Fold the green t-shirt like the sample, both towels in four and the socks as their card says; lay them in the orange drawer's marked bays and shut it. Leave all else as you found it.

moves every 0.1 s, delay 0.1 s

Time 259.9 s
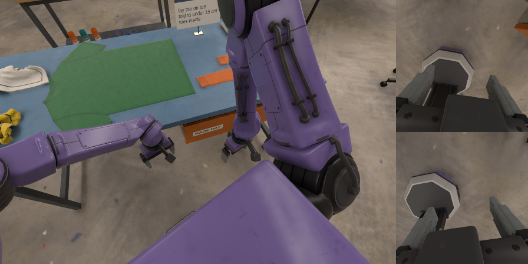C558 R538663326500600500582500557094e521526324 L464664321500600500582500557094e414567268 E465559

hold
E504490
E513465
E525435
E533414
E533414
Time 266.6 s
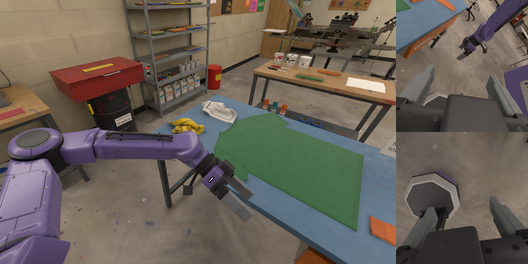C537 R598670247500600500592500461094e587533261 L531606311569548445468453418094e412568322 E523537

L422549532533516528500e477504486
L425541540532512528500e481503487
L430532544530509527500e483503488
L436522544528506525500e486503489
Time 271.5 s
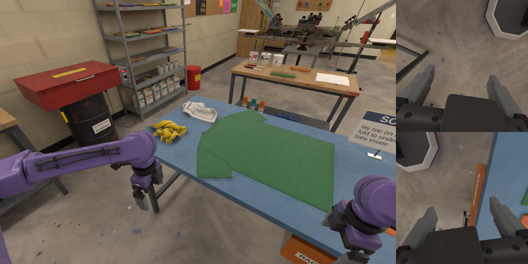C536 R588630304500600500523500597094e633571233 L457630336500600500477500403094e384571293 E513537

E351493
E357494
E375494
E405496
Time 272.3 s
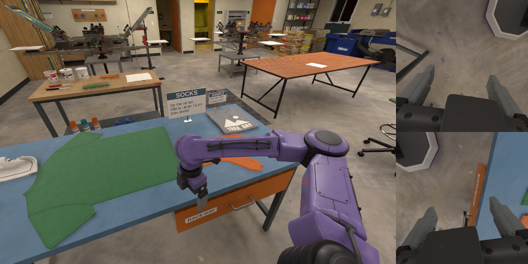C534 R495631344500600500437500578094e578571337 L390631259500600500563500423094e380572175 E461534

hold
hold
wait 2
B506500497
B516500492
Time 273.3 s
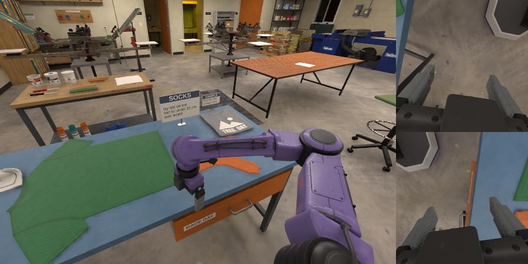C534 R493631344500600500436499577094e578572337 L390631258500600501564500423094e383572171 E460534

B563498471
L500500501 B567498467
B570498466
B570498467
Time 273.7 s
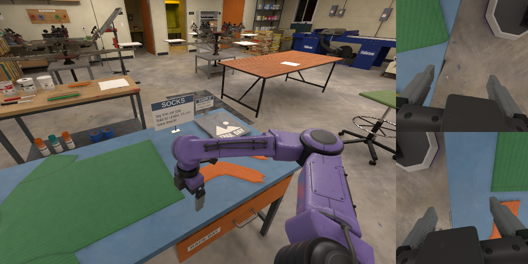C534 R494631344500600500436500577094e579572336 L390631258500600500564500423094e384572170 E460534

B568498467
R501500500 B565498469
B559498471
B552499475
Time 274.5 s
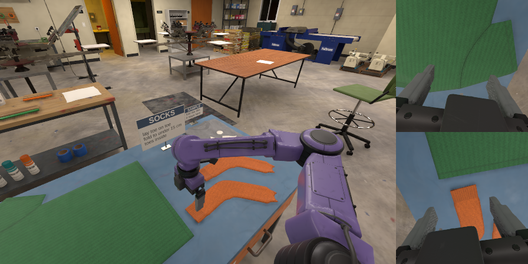C534 R494632344500600500436500577094e579571336 L390631257500600500564500423094e382572172 E460534

R501498497
hold
hold
hold
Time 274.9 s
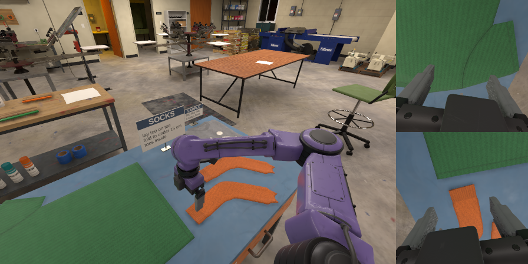C534 R493631344500600500436500577094e577572338 L390631257500600500564500423094e380572174 E460534

hold
hold
hold
E501501
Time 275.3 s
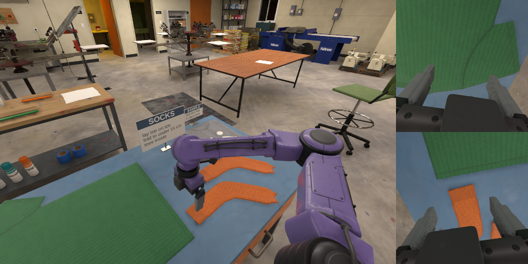C534 R494631344500600500436500577094e577571337 L390631257500600500564500423094e381572174 E460534

E515508
E542520
E577537
E609551
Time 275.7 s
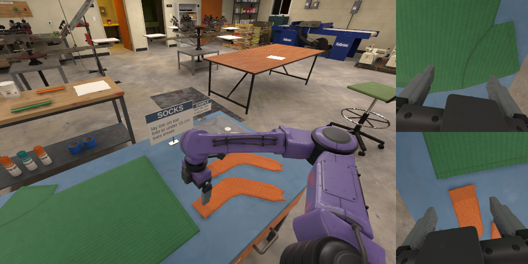C536 R504630344500600500443500582094e586571331 L393630267500600500557500418094e376571185 E465537

E629560
E632562
E618556
E590542
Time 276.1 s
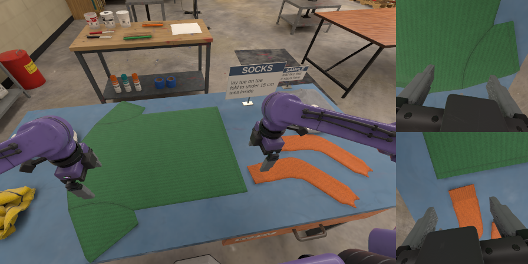C550 R560626331500600500491500600094e625566278 L425626319500600500509500400094e370567255 E494551

hold
hold
hold
hold
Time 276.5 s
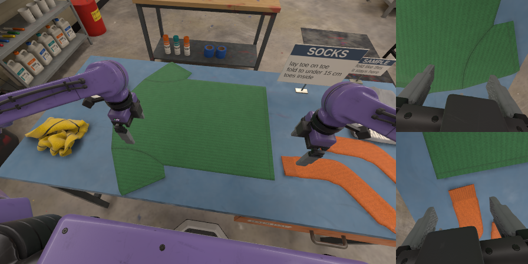C556 R582624316500600500515500599094e632564249 L448624336500600500485500401094e379565287 E508557

hold
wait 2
R497503499501507501497 L499503494500493500497
R494507499503513502493 L497507489500487500494
R491509498504518503500 L496510484500482500500
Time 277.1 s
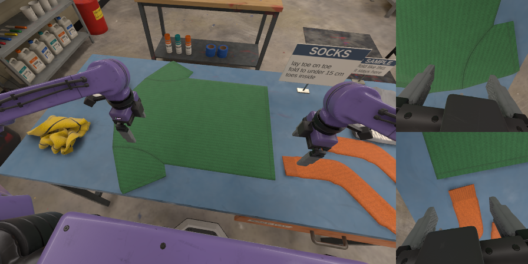C557 R582624315500600501517499598091e633564248 L448624336500600500486500401091e380565288 E509557

R490510497504519503497 L495510483500481500497
R491510497504520503500 L495510483500480500500
R491510498504520503496 L496510484500480500497
R491510498504519503500 L496511484500480500500
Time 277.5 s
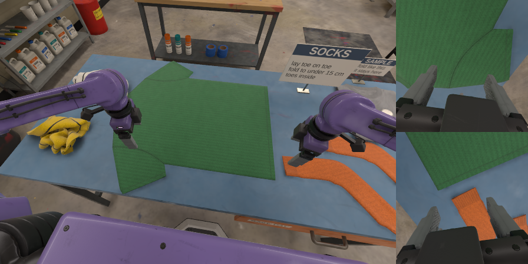C557 R579628315497600506539496592084e633565247 L447628330500600501509501400085e377566284 E509557

R491509498504519503497 L496510484500480500497
R492509498504519503500 L495511483499480500500
R492509498504519503497 L496510483499481500497
R491510498504519503500 L496510483499481500500
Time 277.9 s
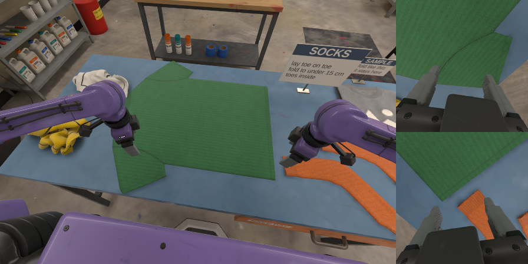C557 R576631314496599511560493580077e633566246 L445631325500600501533501406079e375568279 E509557

R491510499504519503496 L496510484500481500497
R492510498504520503500 L495510484500480500500
R492510498504520503497 L495511484500480500497
R492509498504519503500 L495510483500480500500
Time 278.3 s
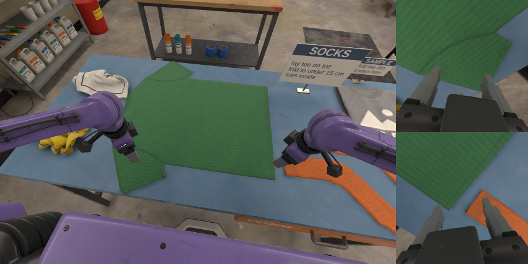C557 R573635314496598517577492563070e633567245 L444635319500600500554500416073e373570275 E509557

R492509498504519503497 L496510483500481500497
R492510498504519503500e500506503 L496510484500481500500
R491510498504519503496 L496510486499482500497
R492510498504519504500 L497507490499487500500
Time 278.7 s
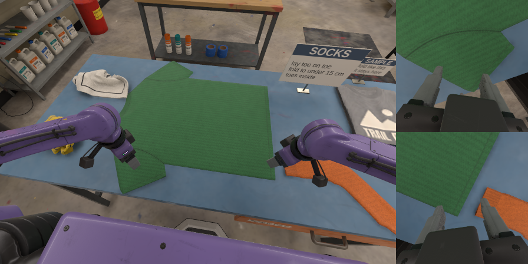C557 R570638313497597523590493542064e633568246 L442639313500600501573500432067e371572270 E509557

R492509498504518503500
R495506499503513502500
hold
hold
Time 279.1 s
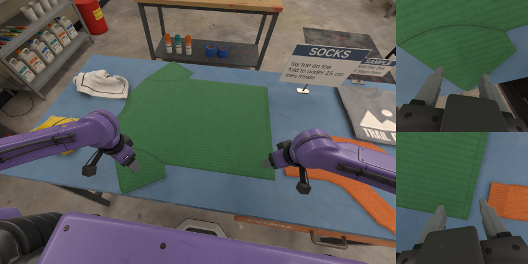C557 R567642312499596527597495522060e633569248 L442641311500600500580500440064e371573268 E509557

R500500499
L500500500
hold
R500495500 L500495500
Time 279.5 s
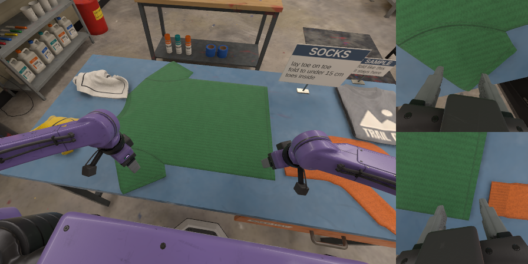C557 R567642312499596528598495520060e633570248 L442641311500600500580500440064e370573268 E509557

R500487500e500489499 L500487500e500491499
R500477500e500480499 L500477500e500482499
R500471500e500473499 L500471500e500475500
R500472500e500473499 L500472500e500474500
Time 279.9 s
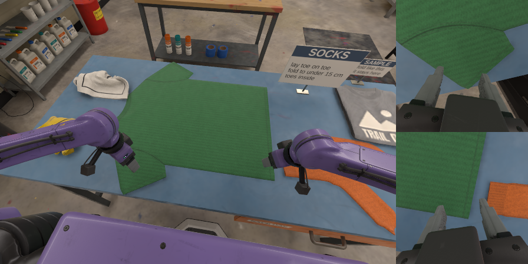C557 R567640312499596528598495520060e633569248 L442639311500600500580500440064e370573267 E509557

R500474500e500474500 L500474500e500475500
R500476500e500475500 L500476500e500475500
R500476500e500475500 L500476500e500475500
R500480500e500477501 L500480500e500475501
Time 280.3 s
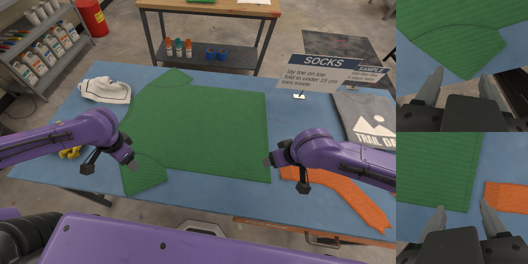C557 R567640312499596528598495520060e633568248 L441639311500600500580500440064e370573267 E509557

R500488500e500483501 L500488499e500482501
hold
hold
hold
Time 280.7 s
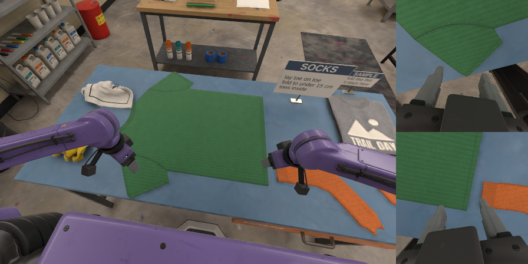C557 R567642312499596528598495520060e633569248 L441641311500600500580500440064e371573268 E509557

hold
L500499500
R500500500500501500497 L500500500500499500497
R499508499501504501500 L500509500500494500497
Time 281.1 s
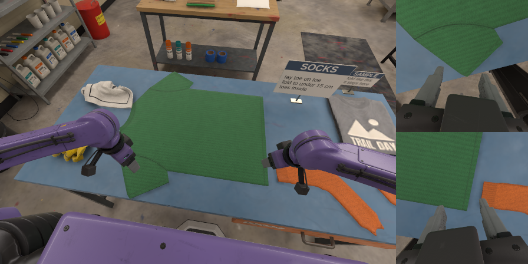C557 R567641312499596528598495520060e633569248 L441640311500600500580500440063e370573268 E509557

R497519498502509501500 L501520500500488500500
R496527497502513502500 L501528500500484500500
R496529497502514501496 L501530500500482500497
R496529497503514501500 L501531500501482500500
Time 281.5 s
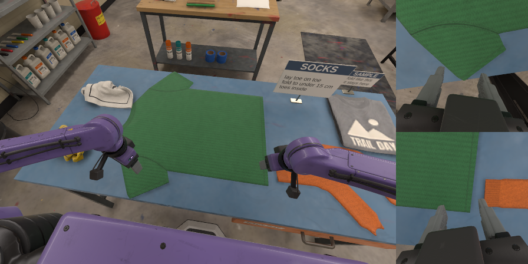C557 R566648312501595530599496509053e632570250 L442647311500600500588500452058e371573269 E509557

R496529496503514501500 L501531499501482500500
R496528495503512502500 L500530491501485500500
R497528495502509502500 L499529483500488500500
R497527494501506502500e497515505 L498529476500491500500
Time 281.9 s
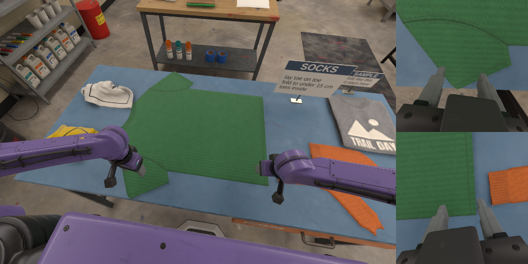C557 R565658310505595532600497493053e631573255 L442658309500600500596500471058e372574273 E509557

R497526493501505502497e497513505 L498528474500492500497
R497526493501505502500e497513505 L498528473500492500500
R497525494502505502500e496512506 L498527474500492500500
R498519495 L499520481
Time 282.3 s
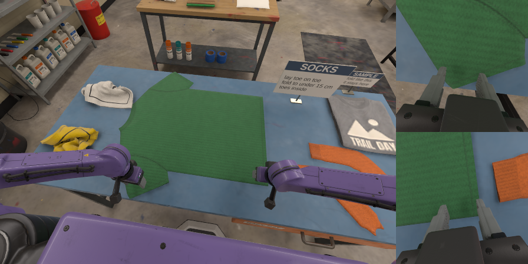C557 R564668308505594533599500486050e629578258 L441669300499600500598501481055e372576272 E509557

R499509498
L500503497
hold
hold
hold
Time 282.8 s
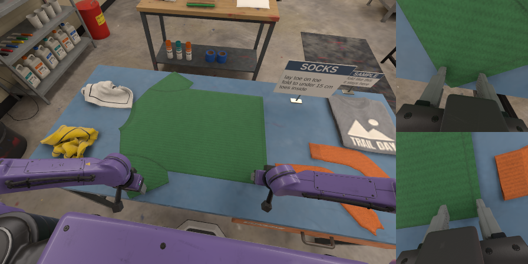C557 R563671307505594534599500484050e629580259 L441673297499600500599501484055e372577272 E509557

hold
R500501500 L500501500
R500503500 L500503500
R500505500 L500504500
R500505500 L500505500
R500505500 L500504500
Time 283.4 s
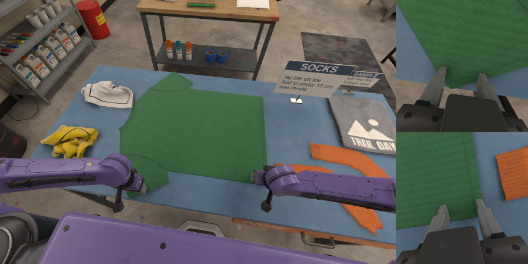C557 R563672307505594534599501484050e628581259 L441674297499600500599501484055e372577273 E509557

R500504500 L500504500
L500503500
hold
hold
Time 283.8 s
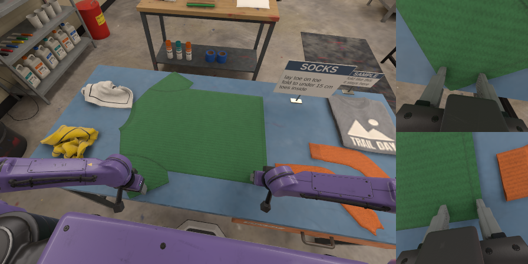C557 R563673308505594534599500484050e628581260 L441675297500600500599500484055e373577274 E509557

R499501500500500500494 L499501500500500500493
R497501501500500500490 L500501500500500500490
R496501501 L500502500500500500494
R496500501500500500493 L500502500500500500490
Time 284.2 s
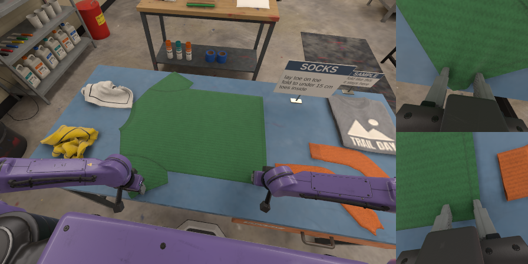C557 R563674308505594534599500484040e628581261 L441675297500600500599500484042e372577274 E509557

R496501501
R496501501500500500495 L499501500500500500495
R496501501
R496501501500500500494 L499501500500500500493
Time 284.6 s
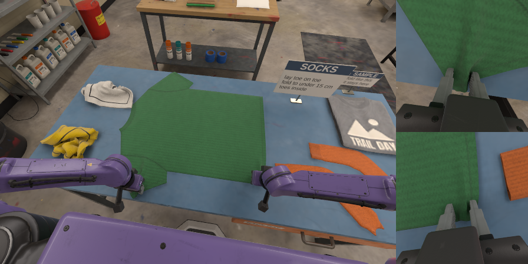C557 R561674308505594534599500484028e627582262 L441675297500600500599500484030e372577274 E509557

R496501501
R496501501500500500494 L499502500500500500494
R496501501
R495501501500500501495 L499501499500500501494
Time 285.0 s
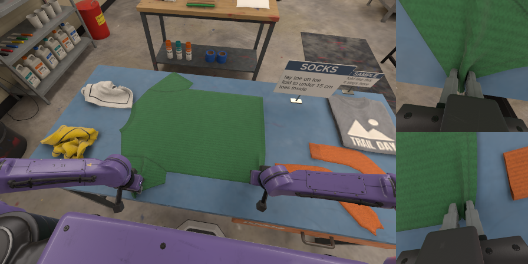C557 R560674308506594534599500484017e626582263 L441675297500600500599500484018e372577273 E509557

R495501501
R495501501500500501494 L499502500500500501494
R495501501500500500494 L499502500500500500494
R495501500
